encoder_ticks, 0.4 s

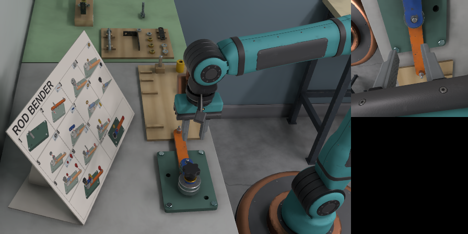R joints -22 -11 109 0 82 94, 505 181 120, 0 1 -100, 95 31 0, 35. Camera 517 1015 899, 4 -75 -66, -99 -12 9
1797,1919,3287,2052,2983,3119,35

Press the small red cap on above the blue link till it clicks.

1978,1896,3330,2051,2964,2939,30
